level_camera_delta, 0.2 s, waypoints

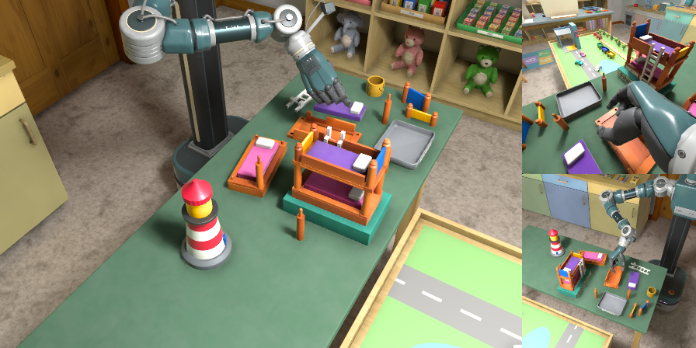R 178 716 983, 58 81 9, 15 0 -99, 22, tips 15 21 125, 15 72 125, 6 44 74, -10 40 66, -22 39 60. Base. Camera 832, -2 70 71, 100 3 0

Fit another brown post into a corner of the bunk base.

R545508519501500489499t500500500i500500500m500500500r500500500l500500500 B500500500
